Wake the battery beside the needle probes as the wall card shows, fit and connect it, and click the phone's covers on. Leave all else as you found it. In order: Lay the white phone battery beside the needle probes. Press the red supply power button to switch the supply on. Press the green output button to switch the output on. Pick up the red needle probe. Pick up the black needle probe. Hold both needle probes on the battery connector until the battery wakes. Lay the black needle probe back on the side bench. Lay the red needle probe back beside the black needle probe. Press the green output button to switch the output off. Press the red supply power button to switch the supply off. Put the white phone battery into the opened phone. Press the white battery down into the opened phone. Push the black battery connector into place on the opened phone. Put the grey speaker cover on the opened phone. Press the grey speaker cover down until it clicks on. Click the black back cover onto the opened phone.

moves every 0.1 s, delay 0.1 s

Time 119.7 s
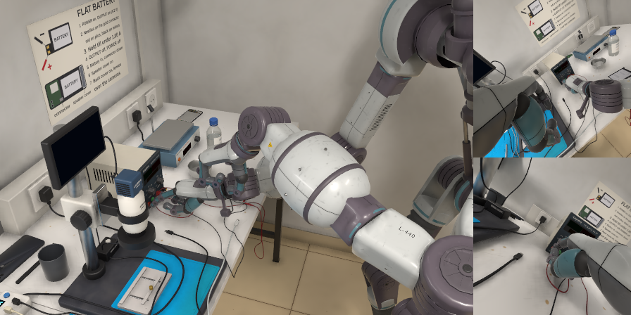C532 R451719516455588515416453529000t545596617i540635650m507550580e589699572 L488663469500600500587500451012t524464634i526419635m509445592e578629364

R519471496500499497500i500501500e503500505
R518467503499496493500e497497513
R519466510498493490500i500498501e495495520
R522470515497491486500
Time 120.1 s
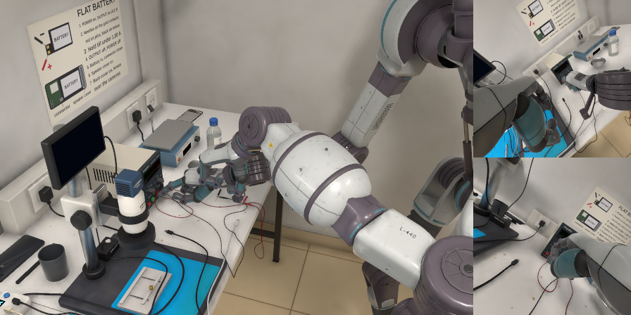C532 R460707515460591512413458526000t545596617i540637650m507550580e591699574 L488663469500600500587500451012t524464634i526419635m509445592e578629364

R524473517497490484500i500499500
R524473517497489483500
R519479513498491486500
R510489507499495492500
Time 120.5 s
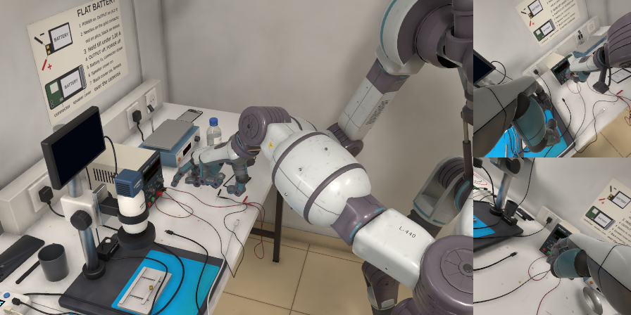C532 R470695522478598503403478514000t545596617i540636650m507550580e589696584 L488663469500600500587500451012t524464634i526419635m509445592e578629364

hold
hold
hold
hold
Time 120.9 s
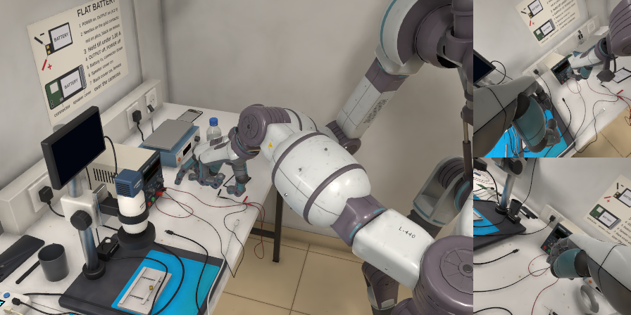C532 R472694522483598502402483511000t545596617i540636650m507550580e587695586 L488663469500600500587500451012t524464634i526419635m509445592e578629364

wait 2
Rt499498503i499500500m500500501
Rt498481519i497499502m500498514
Rt491443537i493496503m500513549
Rt485412533i492494503m499552568
